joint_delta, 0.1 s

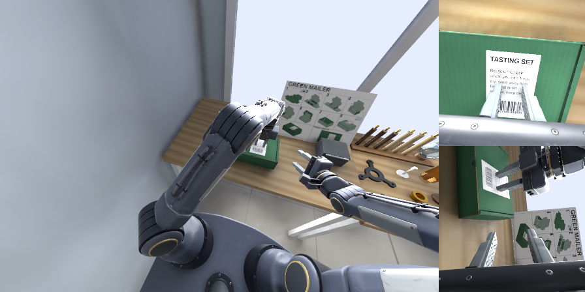R joints 4 9 -9 138 -55 -33 -65, 454 -176 945, 79 43 -43, 48 0 88, 47. L joints -44 62 -35 65 13 67 18, 551 -22 867, 0 1 -100, 1 -100 -1, 30. Torso joints 440. Base. Camera 43 23 1447, 58 20 -79, 32 -95 0

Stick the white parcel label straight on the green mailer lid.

R554476490448290516686534 L502505502504501491499500
